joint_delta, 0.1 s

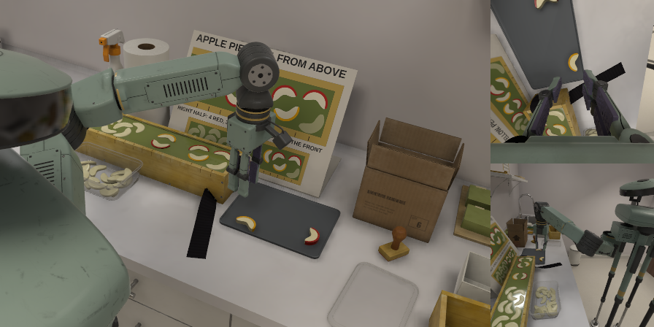R joints -67 110 73 100 67 102 46, 682 100 114, 0 0 -100, -100 -9 0, 38. Torso joints 619. Base. Camera 48 -428 723, 63 53 -57, 68 -73 8

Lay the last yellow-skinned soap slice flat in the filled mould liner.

R506470527541525466487500 B500500500
